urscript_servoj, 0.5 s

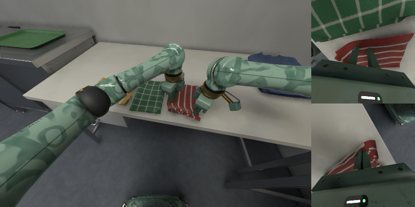R joints 110 48 -96 118 117 -96 45, 494 -181 819, 5 8 -100, -80 60 0, 2. L joints 90 -6 -66 64 107 -120 -22, 575 -88 818, 1 -14 -99, 80 -60 9, 26. Torso joints 167. Base. Head 0 50. Camera 225 0 1193, 64 0 -77, 0 -100 0
servoj([1.9131, 0.8442, -1.6746, 2.0590, 2.0467, -1.6825, 0.7937]) # right
rq_move(249) # right
servoj([1.5744, -0.1103, -1.1478, 1.1246, 1.8597, -2.1011, -0.3817]) # left
rq_move(195) # left
set_torso([0.167])
set_base([0.000, 0.000, 0.0000])
set_head([-0.0010, 0.8725])

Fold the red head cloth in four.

servoj([1.9630, 0.8463, -1.6704, 2.0584, 2.1155, -1.7206, 0.8036]) # right
rq_move(241) # right
servoj([1.6106, -0.1075, -1.1437, 1.1320, 1.9099, -2.1337, -0.3497]) # left
set_base([0.000, 0.000, -0.0002])
